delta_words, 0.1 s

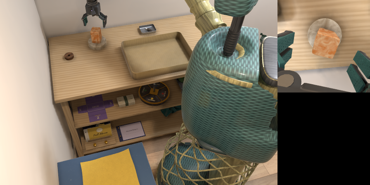R -282 1041 1498, 0 100 -1, -99 0 14, 112. Base. Camera 1201, 0 75 66, 100 0 0

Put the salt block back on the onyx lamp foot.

R right 28 up 22 near 18 tipaway 0 B500500500
